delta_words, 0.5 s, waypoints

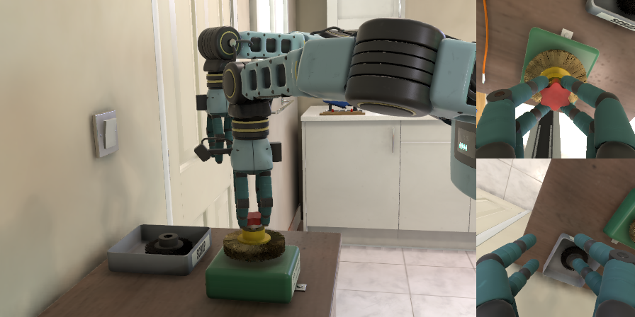R -36 206 1060, 0 100 0, 22 0 -98, 45, tips 19 -31 131, 19 30 131, -19 31 131, -19 -30 130. L 14 270 832, -1 100 0, -7 0 100, 14, tips 19 14 130, 19 -16 130, -19 -14 129, -19 14 130. Base. Camera 394, -1 20 98, 100 4 0

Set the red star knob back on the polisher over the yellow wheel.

R down 1 near 1 tipaway 0t500500500i500500500m500501500r500500500 L left 1 down 2 near 2 tipnear 1 cw 74 close 14t499490496i505515493m504515493r505484493 B500500500
